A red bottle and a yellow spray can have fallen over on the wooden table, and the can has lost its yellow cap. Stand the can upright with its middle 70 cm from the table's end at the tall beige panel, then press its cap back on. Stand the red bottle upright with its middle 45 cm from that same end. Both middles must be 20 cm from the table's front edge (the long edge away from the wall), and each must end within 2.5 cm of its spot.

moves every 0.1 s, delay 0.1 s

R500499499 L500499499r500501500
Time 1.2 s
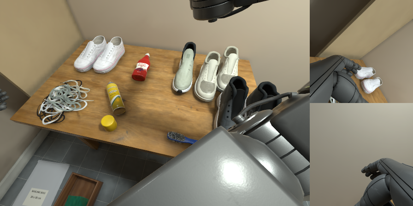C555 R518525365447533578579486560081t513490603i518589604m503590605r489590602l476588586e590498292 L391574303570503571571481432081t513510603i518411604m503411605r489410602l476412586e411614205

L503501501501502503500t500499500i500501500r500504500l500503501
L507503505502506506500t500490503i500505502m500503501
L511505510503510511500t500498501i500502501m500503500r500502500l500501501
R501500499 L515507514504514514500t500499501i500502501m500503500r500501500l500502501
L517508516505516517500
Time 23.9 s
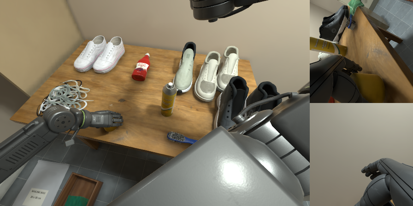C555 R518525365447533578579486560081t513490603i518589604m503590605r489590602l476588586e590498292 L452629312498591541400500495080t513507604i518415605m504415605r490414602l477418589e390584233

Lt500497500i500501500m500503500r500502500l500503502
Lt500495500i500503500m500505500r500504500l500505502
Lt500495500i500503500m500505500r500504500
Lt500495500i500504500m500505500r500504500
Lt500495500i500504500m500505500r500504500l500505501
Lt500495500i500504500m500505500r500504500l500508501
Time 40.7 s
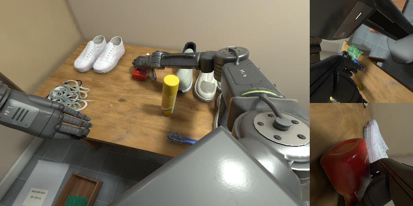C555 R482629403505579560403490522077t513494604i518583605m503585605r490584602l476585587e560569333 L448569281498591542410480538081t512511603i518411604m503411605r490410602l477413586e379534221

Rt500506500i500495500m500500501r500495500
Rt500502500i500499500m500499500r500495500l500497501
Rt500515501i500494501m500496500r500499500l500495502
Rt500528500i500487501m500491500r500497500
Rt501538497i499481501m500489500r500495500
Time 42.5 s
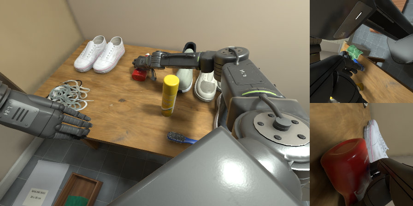C555 R482629403505579561403490522068t513500605i518579606m503583605r490581602l476577591e560569333 L448569281498591542410480538081t512511603i518411604m503411605r490410602l477413586e379534221

R501487498
R501476495500498500500e507483502
R500472482500492501500e515477501
R500476468500485501500r500494501e523478497
R500484456500480501500e524480496
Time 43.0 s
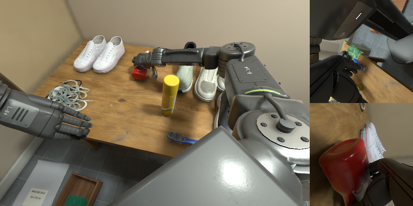C555 R482624400503580561402490518068t514500605i518579606m503582605r490580602l476577591e562565333 L448569281498591542410480538081t512511603i518411604m503411605r490410602l477413586e379534220

R500490451500477500500t498535495e521481496
R500494450500476500500
R499497450500476500500
R499502450499476500500
R499508453499478500500
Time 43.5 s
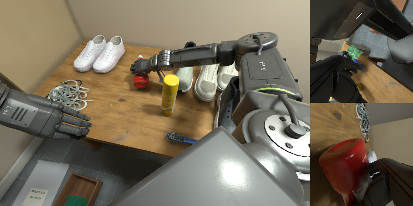C555 R481621382484579559401490487068t514500605i518579606m503582605r489580602l476577591e571557331 L448568281498591542410480538081t512511603i518411604m503411605r490410602l477413586e379534221

R500516466499484500500
R500522480
R500519490
hold
R500503497
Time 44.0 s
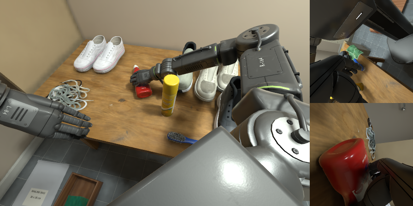C555 R481628372474580555405490470068t514500605i518579606m503582605r489580602l476577591e571553332 L448568281498591542410480538081t512511603i518411604m503411605r490410602l477413586e379534221

hold
Rt497535496i498481500m501489500r501495500
hold
hold
hold
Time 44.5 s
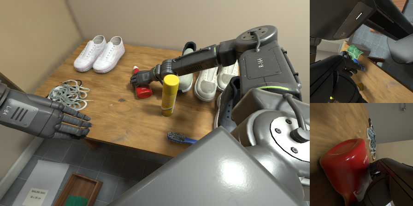C555 R481629372474580554405490470068t513500605i518579606m504582605r490580602l476577591e571554332 L448568281498591542410480538081t512511603i518411604m503411605r490410602l477413586e379534221

R499497498
R498497498
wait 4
R500499498t499518500i499490501m500494500r501497500
Rt500499500i500499500m500499500r500500501
Ri500501500m500501500r500501500l500501500
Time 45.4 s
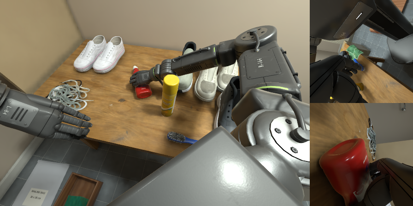C555 R480629372474580554405490470069t513499605i518579606m504582605r490580602l476577591e570554332 L448568281498591542410480538081t512511603i518411604m503411605r490410602l477413586e379534221

Rt500499500i500502500m500502500r500502500l500502499
Rt499499500i500503500m500503500r500503500l500503499
Rt499499500i500503500m500503500r500504500l500503499
Rt500492499i500507499m500505500r500508500l500506497
Rt500493499r500506500l500509496
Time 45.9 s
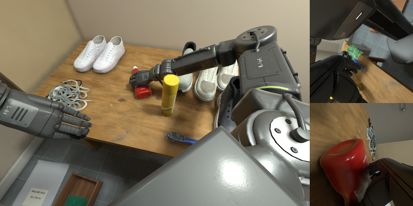C555 R480628372474580554405490470076t513496604i518583606m504586606r490584602l476580590e570554332 L448568281498591542410480538081t512511603i518411604m503411605r490410602l477413586e379534221

Rl500508496
Rm499501500l500506497
Ri500501500l500504498
hold
hold
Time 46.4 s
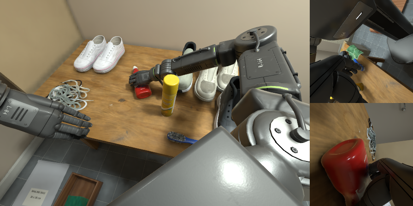C555 R480629372474580554405490470081t513489603i518588605m503589606r490590602l477588586e570554332 L448568281498591542410480538081t512511603i518411604m503411605r490410602l477413586e379534221

hold
R497499496497499499500
R498498498493499498500e472466510
R499496501489500496500e462455511
R501495502487500494500e465460508
R502496502485499492500e473474505
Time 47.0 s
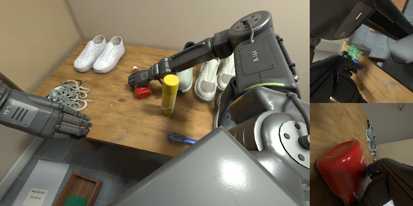C555 R480628372475584548405489470081t513489603i518588605m503589606r490590602l477588585e564547334 L448568281498591542410480538081t512511603i518411604m503411605r490410602l477413586e379534221

R502497501483499491500e477485504
R502498501480499490500e476491504
R501498502478500489500
R501499502477500488500
R500499502476500488500e472506504
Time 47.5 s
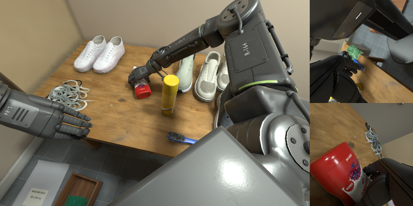C555 R480628372485596525405492471081t513489603i518588605m503589606r490590602l477588585e554539336 L448569281498591542410480538081t512511603i518411604m503411605r490410602l477413586e379534221

R499500502476500488500e471516505
R499501503476499489500e473525504
R500502503476499489500
R500502502477499490500e470534502 Le500501501
R499502501480500491500
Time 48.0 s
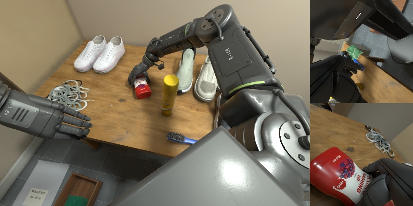C555 R480629372500600492404498471081t513489603i518588605m503589606r490590602l477588585e543545338 L448569281498590542410480538081t512511603i518411604m503411605r490410602l477413586e379534221

R499502500485500493500e477531498
R500501499490500495500
hold
hold
R501499498500500500500
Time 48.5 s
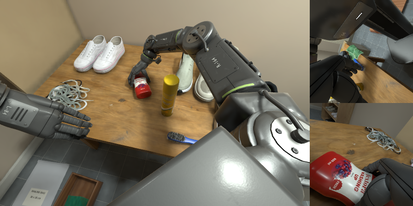C555 R480629372508597475404500471081t513489603i518588605m503589606r490590602l477588585e535554338 L448568281498591542410480538081t512511603i518411604m503411605r490410602l477413586e379534221

hold
hold
hold
Rt500504501i500496501m500496500r500496500l500497502
Ri500495501l500496502
Rt500504501i500497501m500496500r500496500
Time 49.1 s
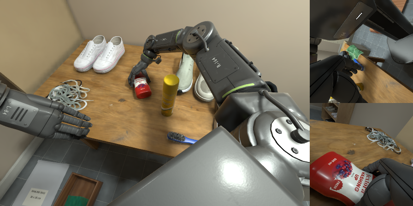C555 R480629372508597475404500471081t513490603i518587605m503589606r490589602l477588586e536554338 L448568281498591542410480538081t512511603i518411604m503411605r490410602l477413586e379534221

Rt500507500i500503499m500496499r500496500l500497501
Rt500502501m500496500r500496500l499500500
Rm500495500r500496500l500499501
Rm500494500r500496500l500495503
Rm500499500r500496500l500497501
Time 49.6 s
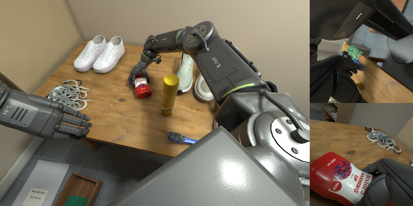C555 R480629372508597475404500471077t513494605i518586605m503582605r490582602l476584588e535554338 L448568281498591542410480538081t512511603i518411604m503411605r490410602l477413586e379534221

R500500499t500512502i499496501m500499500r499500500l500501500
Rt500527502i499489502m500496500r500498500l501500500
Rt500538500i499483503m500491500r500496500l500497501
Rm500490500r500494500
Ri500483502m500489499r500493500l500497501
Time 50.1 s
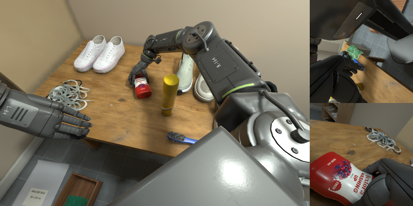C555 R480629372508597475404500471070t515499605i518583606m503581605r489581602l477582589e535554338 L448568281498590542410480538081t512511603i518411604m503411605r490410602l477413586e379534221

Ri500485502l501497501
Rt498532498
hold
hold
R501484499t496532499r501493501
R500469498e514486501 Le500500501
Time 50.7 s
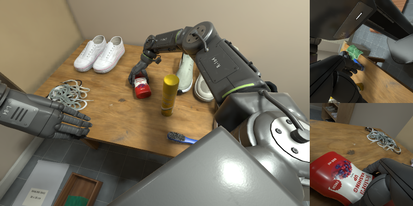C555 R480629372508597475404500471068t515499605i517580607m503580605r489580602l476581589e535554338 L448568281498591542410480538081t512511603i518411604m503411605r490410602l477413586e379534221

R498457495503497505500e524481502
R495455491507493510500i500489501l501496502
R493463488510490514500
R492475487511488516500
R491485486512487517500
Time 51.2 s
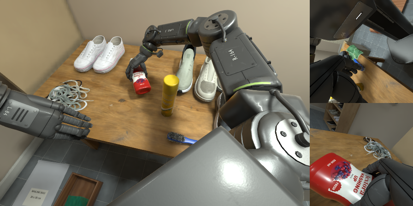C555 R478616370499598483407493464068t514499605i518578607m503580605r489580603l476582589e544547338 L448569281498591542410480538081t512511603i518411604m503411605r490410602l477413586e379534221

R491491486512487518500
R491492485512487518500
R491492485512487518500
R491493484513487518500
R491493485513487518500t496533498i499491501r501494500
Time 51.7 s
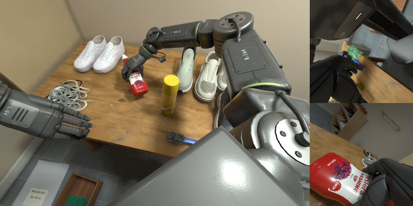C555 R474613365477597497419480445068t514498605i518578607m503580605r489580603l476581589e553548337 L448569281498591542410480538081t512511603i518411604m503411605r490410602l477413586e379534221

R490493485513487517500
R490493485512487517500
R490492485512487518500
R490493484512486518500
R490493485512487518500
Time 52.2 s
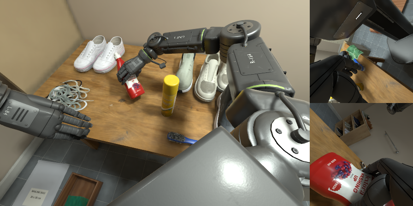C555 R469610360454589507436473428068t515499605i518578607m503580605r489580602l476581589e559552336 L448569281498591542410480538081t512511603i518411604m503411605r490410602l477413586e379534221

R490493485513487518500t494532498m501489500
R490493485513487518500
R489493485513487517500
R489494485512487517500
R489494485512487518500
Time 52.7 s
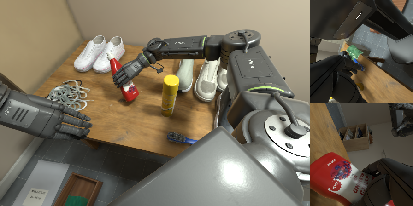C555 R464608355433573512457474413068t514499605i518578607m503579606r489580602l476581589e561557335 L448569281498591542410480538081t512511603i518411604m503411605r490410602l477413586e379534221

R490494486512487518500
R490494486513486518500
R490494486513486517500
R489494486513487517500
R489493487513487517500
